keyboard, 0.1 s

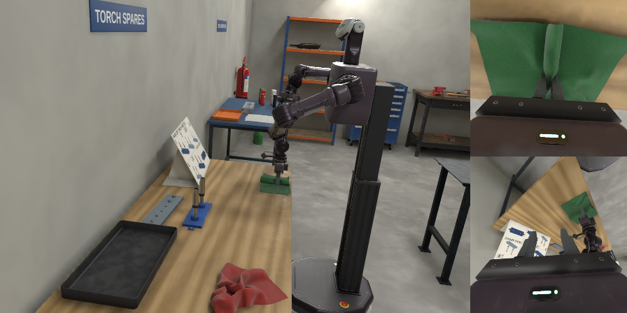R 299 457 2225, -36 85 -39, 73 0 -68, 46. L 275 760 1889, 0 100 0, 12 0 99, 8. Base. Camera 775, 2 32 95, 100 -7 0

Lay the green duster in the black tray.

L> r12 w1 x1
